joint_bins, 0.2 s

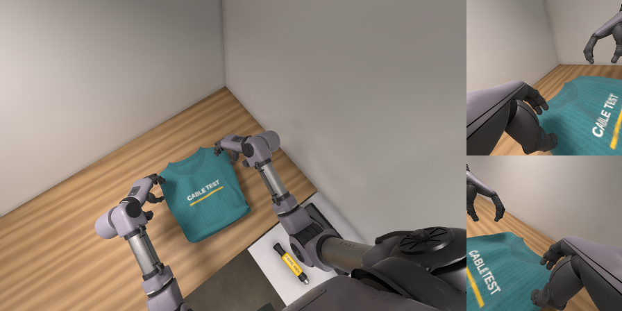R joints 3 -4 100 29 -70 -22, 480 -138 965, -4 32 -95, 91 41 10, 47, tips 15 17 124, 23 78 125, 5 78 125, -13 77 122, -34 77 109. L joints 3 -4 99 29 -69 -22, 481 137 960, -4 -32 -95, -91 41 -10, 44, tips 15 -17 124, 23 -76 125, 5 -77 125, -13 -77 121, -34 -77 109. Torso joints 648. Base. Camera 209 -27 1736, 32 -18 -93, -49 -87 0

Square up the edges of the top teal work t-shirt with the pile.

133 131 123 136 122 111 114 127 124 129 128 129 128 128 128 129 128 128 128 128 128 128 133 130 121 136 123 110 107 128 129 128 128 129 128 128 130 128 128 128 128 128 128 128 128 128 128 128
